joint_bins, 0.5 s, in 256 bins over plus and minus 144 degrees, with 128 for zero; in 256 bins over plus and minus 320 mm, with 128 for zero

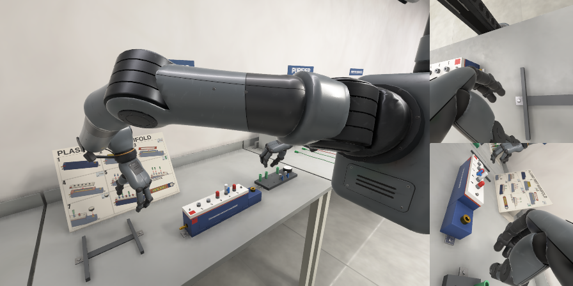R joints 43 71 -66 129 46 -27 3, 507 -64 133, 34 12 -93, 27 94 22, 18, tips 16 29 123, 25 64 124, 6 64 124, -13 40 66. L joints 80 86 -110 65 -53 73 22, 527 514 134, 37 24 -90, 67 60 44, 72, tips 17 -2 124, 28 -91 125, 6 -91 125, -13 -41 67. Torso joints 727. Base. Camera -87 522 491, 84 -44 -30, -47 -88 -2

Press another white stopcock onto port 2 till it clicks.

139 130 122 116 170 120 97 49 128 128 128 128 128 128 128 128 128 128 128 128 128 128 128 128 128 128 128 192 128 128 128 128 128 128 128 128 128 128 128 128 128 128 128 128
